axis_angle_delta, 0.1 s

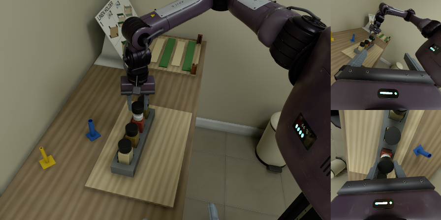R 421 -431 165, 0 0 -100, 100 -4 0, 43. L 395 67 370, -18 -97 -16, -90 9 44, 110. Camera 473 238 805, -16 -70 -70, -99 16 7

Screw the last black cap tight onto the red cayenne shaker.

right position: 0.0 0.1 -0.2; rotation: 0.54 -0.17 0.82 0.2; gripper: 3.8
left position: 0.1 0.0 -0.1
